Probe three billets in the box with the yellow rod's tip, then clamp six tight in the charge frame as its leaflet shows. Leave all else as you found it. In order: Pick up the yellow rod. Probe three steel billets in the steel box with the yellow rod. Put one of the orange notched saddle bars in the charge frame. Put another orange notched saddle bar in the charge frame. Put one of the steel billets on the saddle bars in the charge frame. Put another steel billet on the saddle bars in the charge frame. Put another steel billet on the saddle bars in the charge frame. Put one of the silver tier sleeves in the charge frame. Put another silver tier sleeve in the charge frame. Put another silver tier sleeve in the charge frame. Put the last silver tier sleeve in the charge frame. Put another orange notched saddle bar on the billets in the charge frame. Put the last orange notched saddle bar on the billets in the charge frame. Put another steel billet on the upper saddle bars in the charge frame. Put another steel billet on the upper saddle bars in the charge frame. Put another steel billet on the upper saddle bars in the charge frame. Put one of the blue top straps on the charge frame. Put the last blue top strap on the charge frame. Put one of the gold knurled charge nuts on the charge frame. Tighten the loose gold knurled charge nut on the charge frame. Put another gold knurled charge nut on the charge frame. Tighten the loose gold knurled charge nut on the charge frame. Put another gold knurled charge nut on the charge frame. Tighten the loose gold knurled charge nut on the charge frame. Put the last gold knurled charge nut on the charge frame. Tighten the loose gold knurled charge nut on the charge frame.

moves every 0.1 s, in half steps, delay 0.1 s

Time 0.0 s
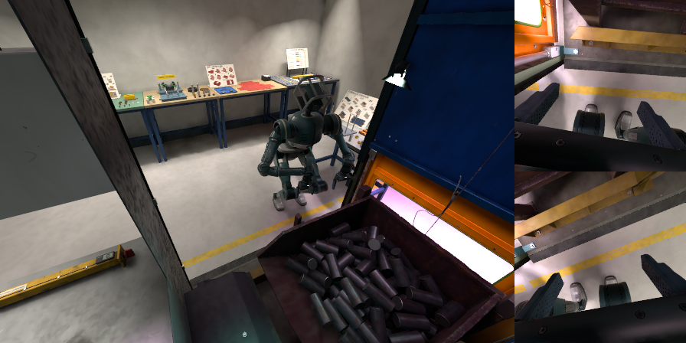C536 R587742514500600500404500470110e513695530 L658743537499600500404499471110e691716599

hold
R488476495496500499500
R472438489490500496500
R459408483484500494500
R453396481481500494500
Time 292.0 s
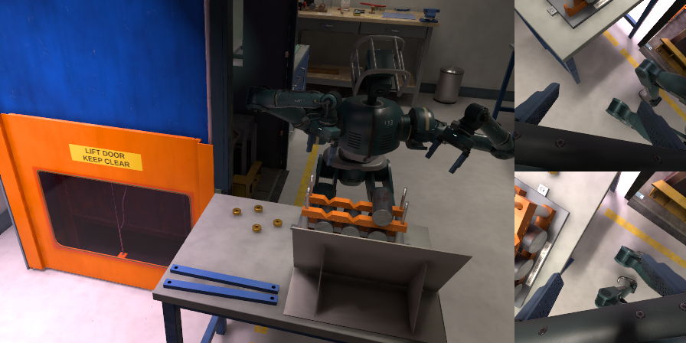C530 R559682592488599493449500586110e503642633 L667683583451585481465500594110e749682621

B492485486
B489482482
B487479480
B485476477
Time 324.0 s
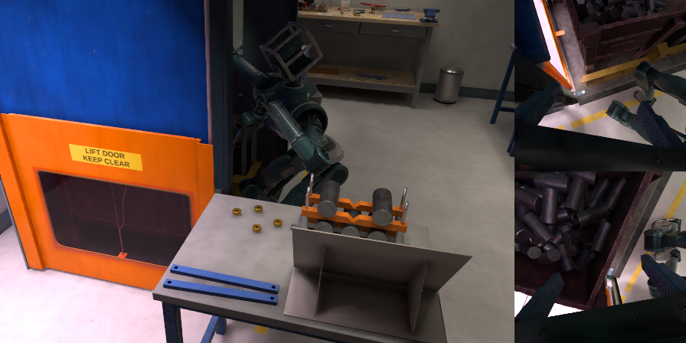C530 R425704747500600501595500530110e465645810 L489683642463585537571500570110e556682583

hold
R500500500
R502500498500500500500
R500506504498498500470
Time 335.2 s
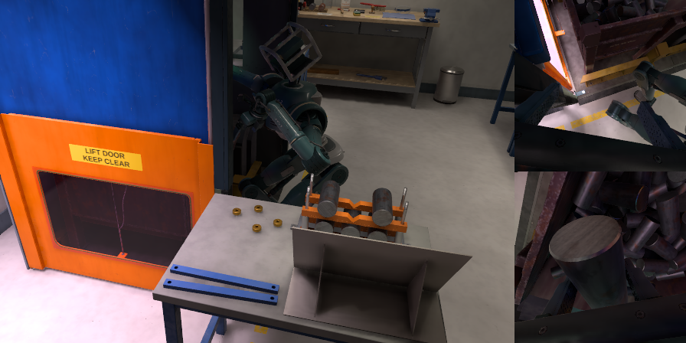C530 R416726755489597523417504444061e457658808 L489683642463585537571500570110e557682583

R518412470502462506500e512466500
R522410466502462506500e512464498
R526410462502464506500e512464496
R528410460500462506500e512466494
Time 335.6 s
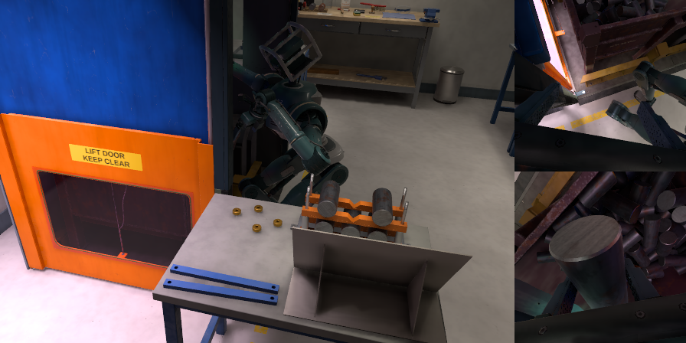C530 R421713750481596520436504423061e459652808 L489683642463585537571500570110e556682583

R528410460500462506500e512464494
R530410458500462506500e512462492
R534410456500462508500e510464488
R538412454500464508500e510466486
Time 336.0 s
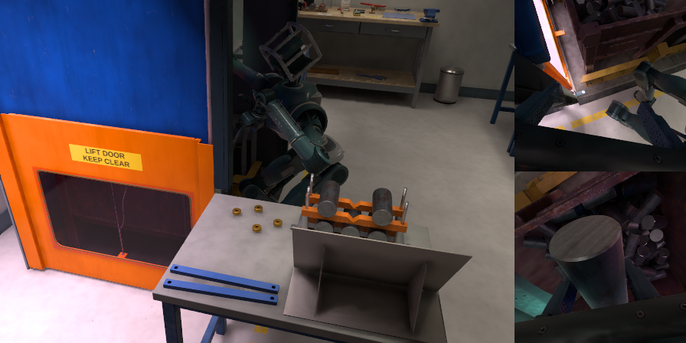C530 R427699742474596514460503408061e461647806 L489683642463585537571500570110e557682583

R540412450498462506500e510464484
R543414448498462506500e510462480
R545414446498462508500e510460478
R549416444498462508500e510462474
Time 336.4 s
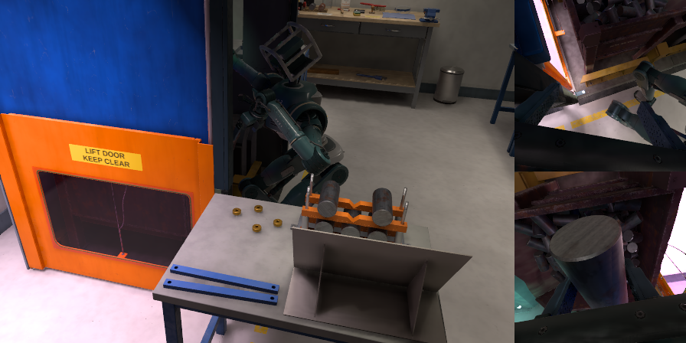C530 R435685732469595506487502401061e462640802 L489683642463585537571500570110e557682583

R551416443498462506500e510462470
R553416439498464506500e512460466
R553420441496466506500e512462466
R549428446496470506500e510468472
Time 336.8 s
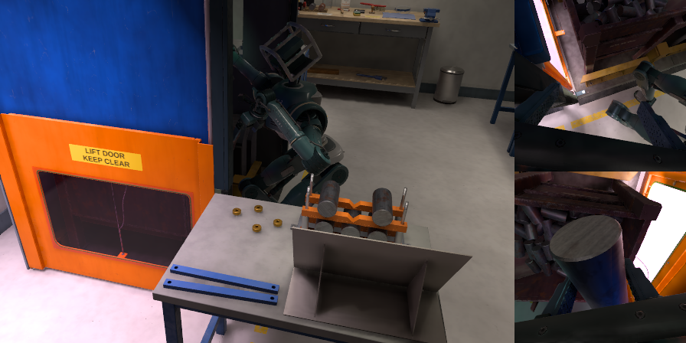C530 R445673720467594496514501401061e463634795 L489683642463585537571500570110e556682583

R540438458496474506500e510474476
R530450468496482506500e510480484
R520460480498488504500e506486490
Re506490498
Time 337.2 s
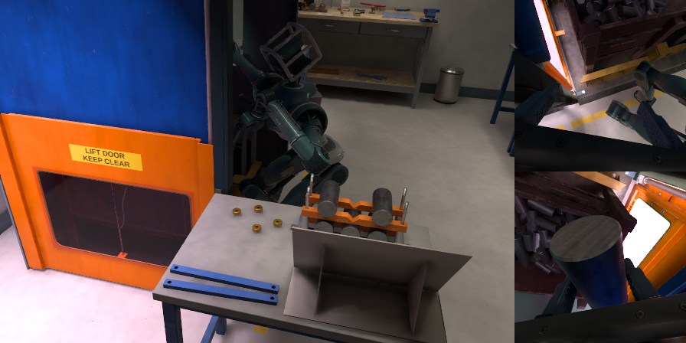C530 R453665712466593489531501405061e464630791 L489683641463585537571500570110e556682583

R504478500498500502500e506494504
Re506494504
hold
R506476500498500504500 B499501503
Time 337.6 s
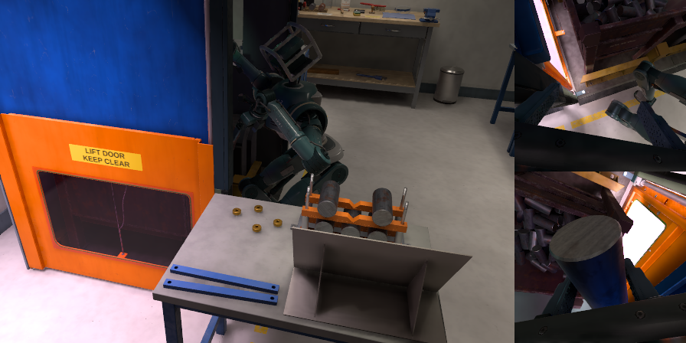C530 R453665711466594489532500405061e464630791 L489683642463585537571500570110e557682583

R506478500 B495505513
B489510527
B483516542
B478521555
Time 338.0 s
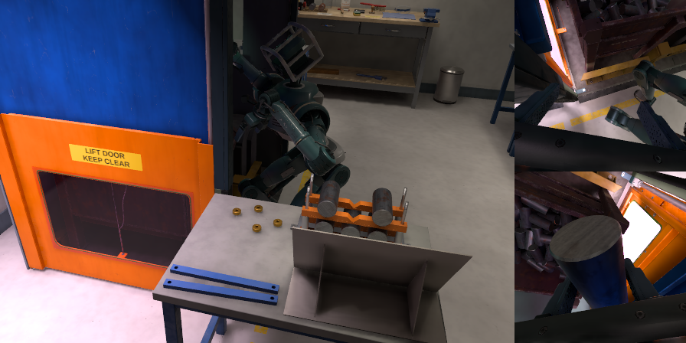C530 R457665705467593487537500407061e464630782 L497683637461585535567500574110e571682581

B474524564
B471526571
B470527574
B470527575
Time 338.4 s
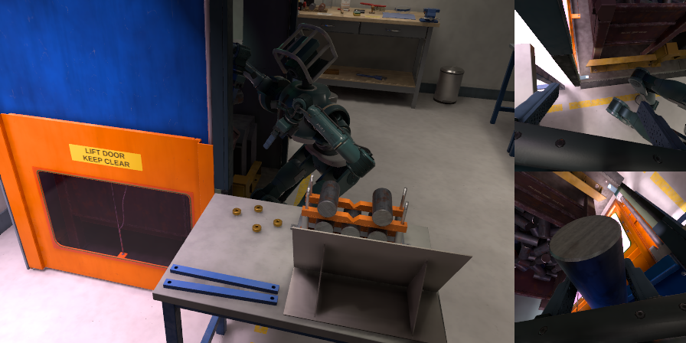C530 R476665681470593481555500416061e468630757 L528683622455585527552500586110e614682582

B471526572
B473524566
B477521557
B481517546
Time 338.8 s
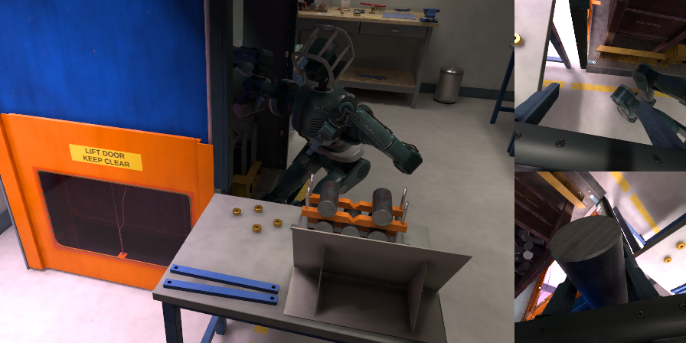C530 R501665660474593475571500429061e477630735 L564683614450585517533500594110e654682592

B487512533
B493507519
R502480504498500502500 B499503509
R500480504 B504504511
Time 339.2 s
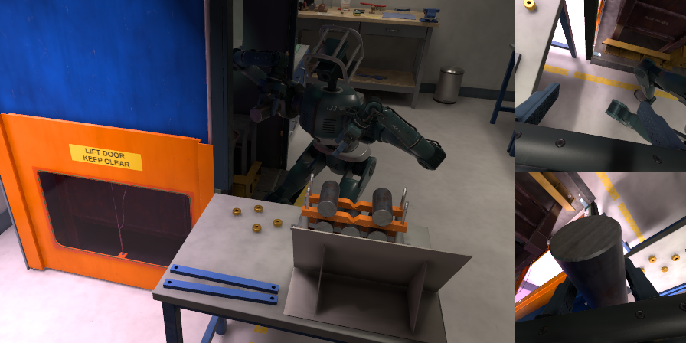C530 R512665653477593473577500436061e481630727 L579683612449585513525500597110e667682597

B507509523
B510516537
B513522549
B516526559
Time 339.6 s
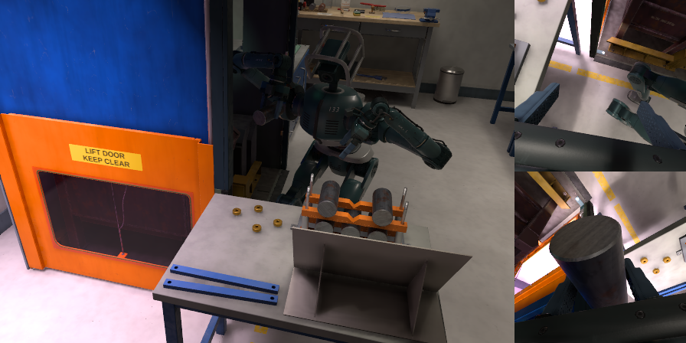C530 R516665645478593471580500440061e481630717 L585683608448585509519500598110e675682598

B518529568
B519531574
B519532577
B520533577
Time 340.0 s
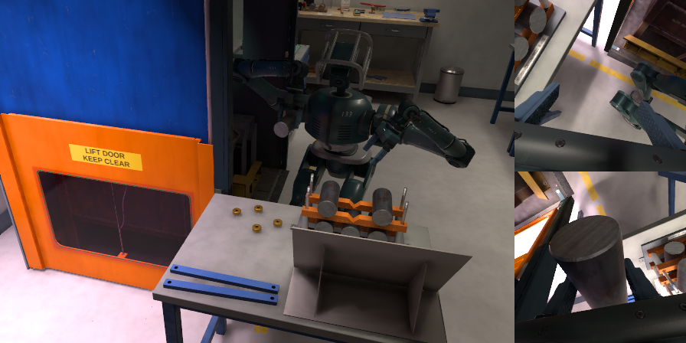C530 R539665614485593467592500460061e490630672 L614683594447585498496500600110e707682605

B519532574
B518530571
B517527565
B515523555
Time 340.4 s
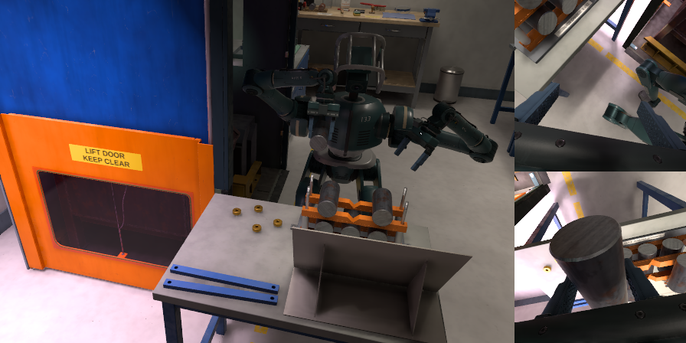C530 R567665590493593465598501481061e506630637 L645683587449585486475500597110e732682617

B512518545
B509513534
B505508520
hold
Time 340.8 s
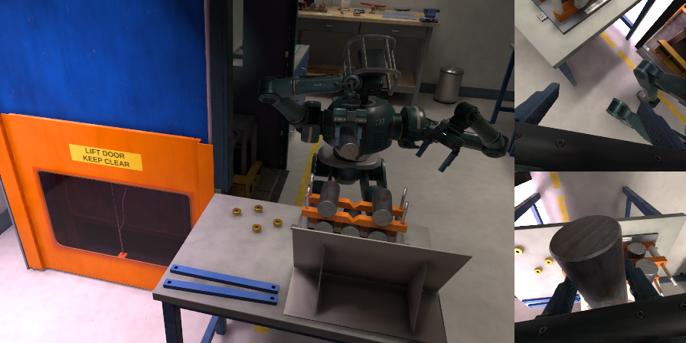C530 R583665580497593464600501492061e515630623 L661683586451585481464500593110e742682625

hold
hold
hold
hold
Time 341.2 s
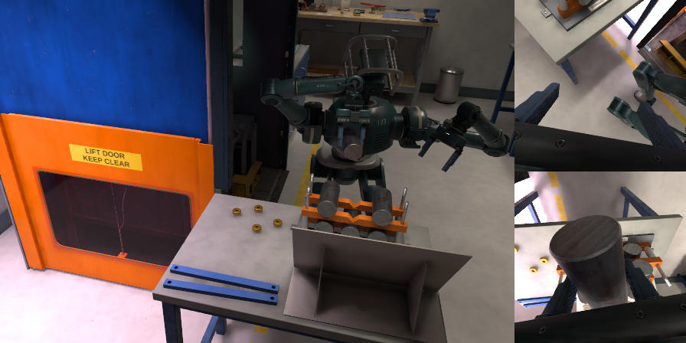C530 R584665580497593464600500493061e516630621 L663683586451585480463500593110e743682626

R500484496498502500500
R498488482
R498492464498504500500
R500494452496506500500
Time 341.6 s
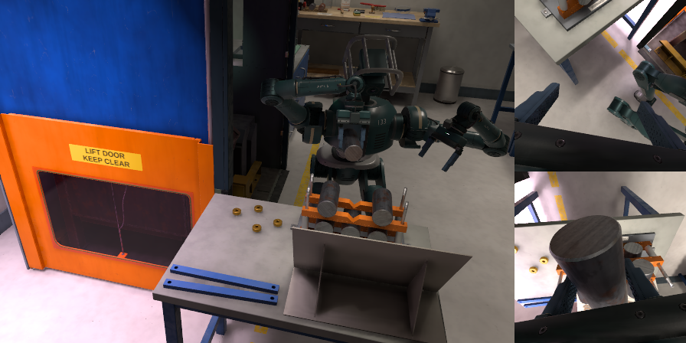C530 R584665578497593464600501492061e516631620 L663683586451585480463500593110e743682626

R499498438494510500500e518508476
R499502424494512500500e524508472
R497504414496512500500e530508470
R497504408494512500500e534510468
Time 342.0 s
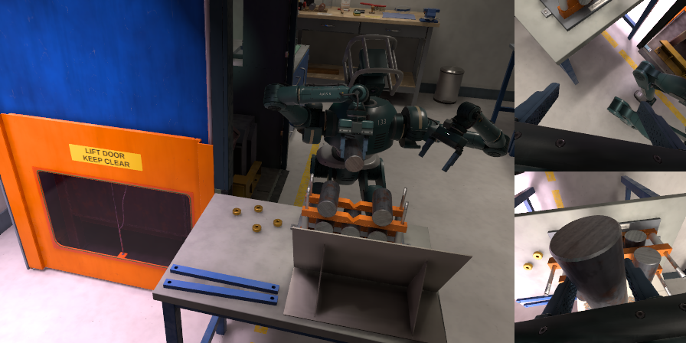C530 R584670561494593463599500485061e521634612 L663683586451585480463500593110e743682626

R497504408494512500500e536510468
R499502414494510500500e538510468
R499504430494510502500e534512472
R497506444e526512480
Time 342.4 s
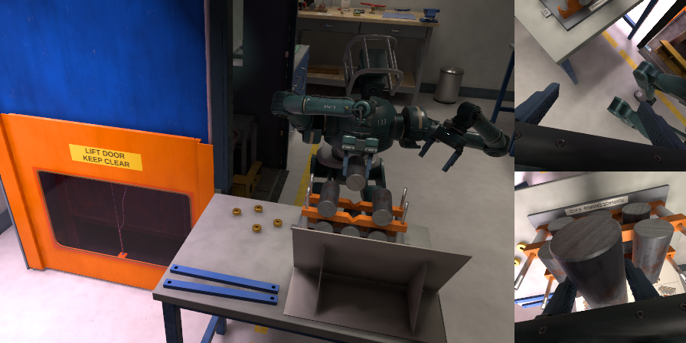C530 R583676541491592463597500477061e529639605 L663683586451585480463500593110e743682626

R496514462496504500500e514512486
R494516472e506512490
R496512482496500500500e502510492
R498504486e502506496
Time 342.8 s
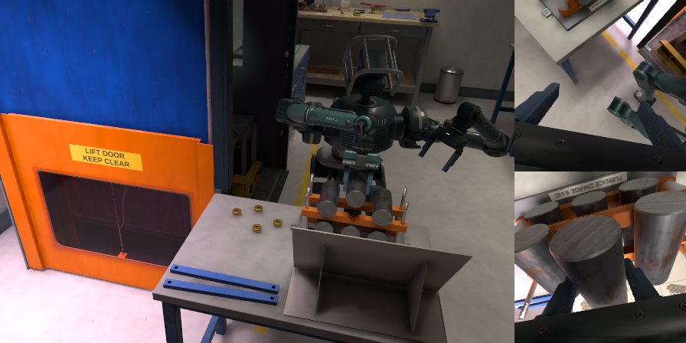C530 R582685532490592463597500474061e530643601 L663683586451585480463500593110e743682625

R502488496e502498500
R504478504e502492502
Re502488504
Re502488506
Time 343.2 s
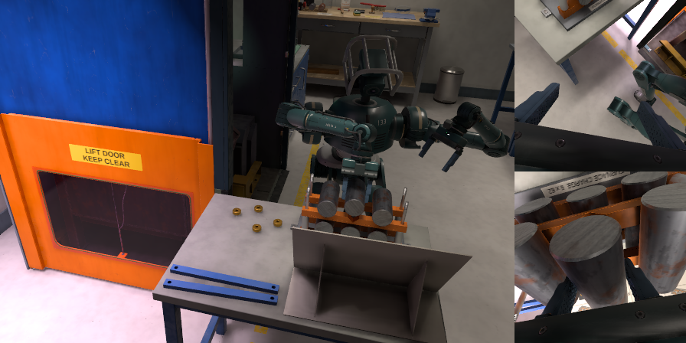C530 R581688530490592463597500474061e531644600 L663683586451585480463500593110e743681626

Re502490506
Re502490504
Re502490504
R502474506e502490504
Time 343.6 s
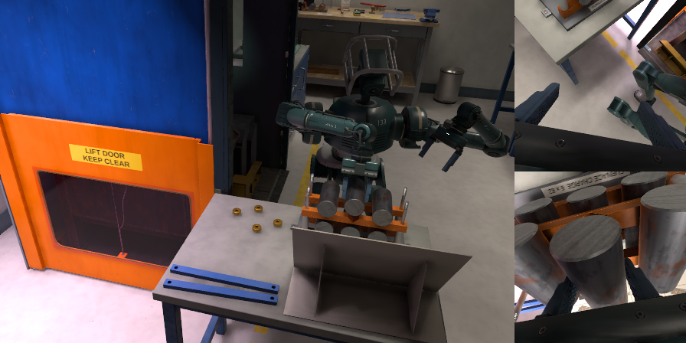C530 R581688530490592463597500474061e531644601 L663683586451585480463500593110e743682625

R502484504e502492502
R504492504498500500500e500498500
R504498504e502500498
R504496506498500500500e500500500
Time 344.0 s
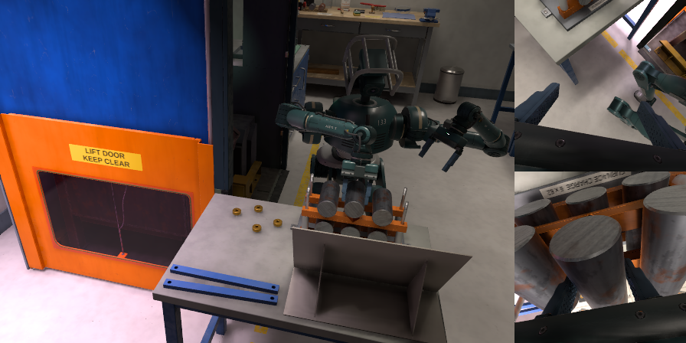C530 R582691530490593464597500474061e530646600 L663683586451585480463500593110e743682626

R502496506e498498502
R502510502498500498510e498498502
R500506502500500500509
R498506506
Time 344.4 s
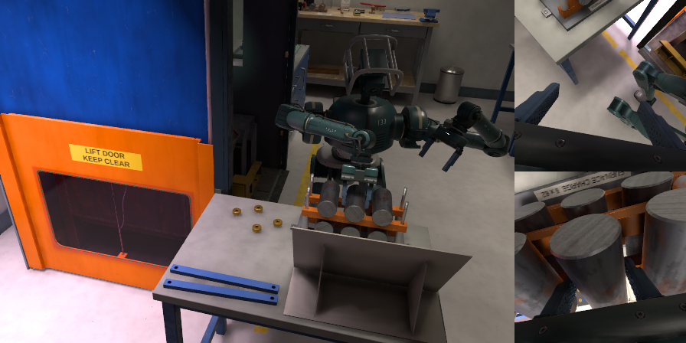C530 R582693530491592462597499474070e530646600 L663683586451585480463501593110e743682626

hold
hold
hold
hold
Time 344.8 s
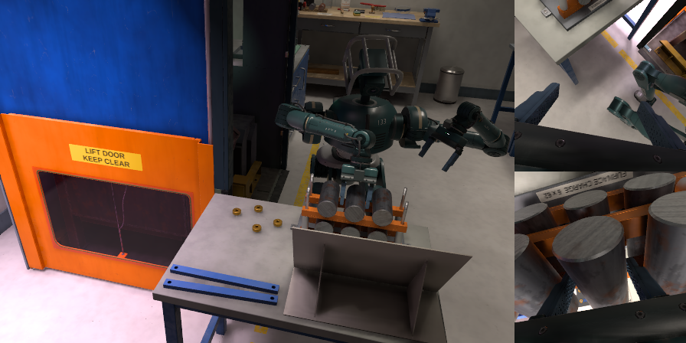C530 R582694530490592463597500474070e530646600 L663683586451585480463500593110e743682626

hold
hold
R502474508
R506450518
R506442520
